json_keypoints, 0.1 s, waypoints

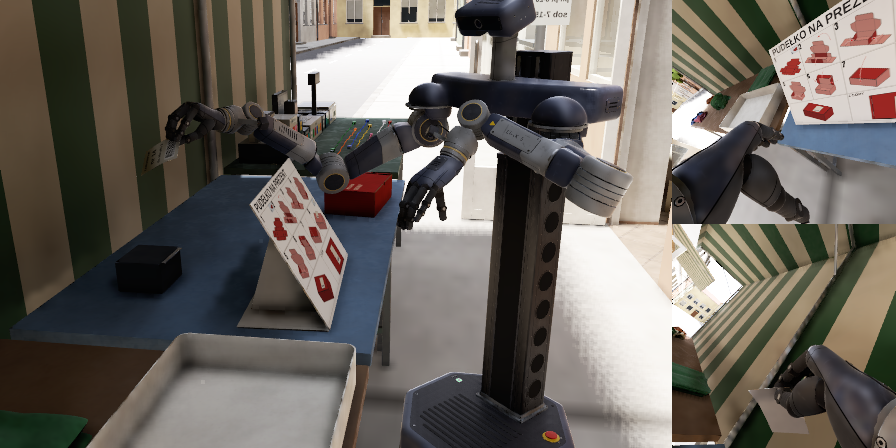R 774 -298 1144, 81 24 -53, 51 15 85, 0, tips 15 40 124, 20 51 125, 4 52 125, -12 52 122, -27 49 109. L 417 139 994, 7 0 -100, -100 1 -7, 96, tips 15 12 123, 21 -104 125, 4 -106 125, -12 -107 122, -28 -103 103. Base. Camera 1285 1064 1398, -54 -78 -31, -82 57 -1
{"right": {"points": [676.8, -327.1, 1207.5, 769.1, -299.7, 1135.2, 779.3, -296.7, 1152.2], "thumb": [14.7, 40.2, 123.7], "index": [20.3, 50.7, 125.3], "middle": [4.0, 51.9, 125.3], "ring": [-12.1, 51.5, 121.8], "little": [-27.1, 49.2, 109.4]}, "left": {"points": [409.1, 139.2, 1114.1, 359.5, 139.9, 990.4, 475.2, 138.8, 998.5], "thumb": [14.9, 12.1, 122.9], "index": [20.6, -104.2, 124.7], "middle": [4.3, -106.0, 125.1], "ring": [-12.3, -107.4, 121.6], "little": [-27.8, -103.3, 102.8]}, "base": [0.0, 0.0, 0.000]}

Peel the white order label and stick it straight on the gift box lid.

{"right": {"points": [677.7, -327.4, 1218.1, 769.5, -299.8, 1145.3, 779.8, -296.8, 1162.2], "thumb": [14.9, 50.6, 119.9], "index": [20.1, 40.8, 121.4], "middle": [4.1, 50.7, 124.8], "ring": [-11.8, 49.4, 120.3], "little": [-27.0, 49.2, 109.4]}, "left": {"points": [407.7, 139.4, 1113.8, 360.0, 140.2, 989.4, 475.5, 138.8, 999.1], "thumb": [15.0, 12.2, 122.9], "index": [20.7, -106.0, 124.7], "middle": [4.3, -105.4, 125.9], "little": [-28.1, -104.5, 101.8]}, "base": [0.2, 0.4, 0.001]}
